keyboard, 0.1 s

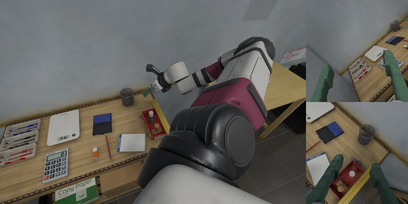R -16 503 542, -53 77 36, 62 6 78, 56. L -554 463 -8, -2 7 100, 94 35 -1, 100. Camera 776, 0 74 67, 100 0 0

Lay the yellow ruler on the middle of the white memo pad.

R> d4 f4 w7 i2 e4
